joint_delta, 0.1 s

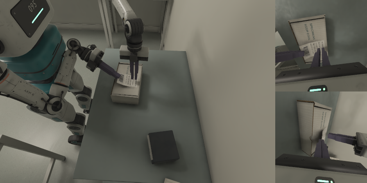R joints 14 1 -70 111 -50 -108 -27, 418 -42 110, 81 -32 -48, 50 -4 87, 0. L joints 91 5 -103 69 -79 70 -33, 508 -47 117, -2 -18 -98, 100 -7 0, 7. Torso joints 405. Base. Camera 537 -519 703, -1 54 -84, 100 3 0

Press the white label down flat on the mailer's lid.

R508507490495511495515499 L484486489493486482508501 B500500500
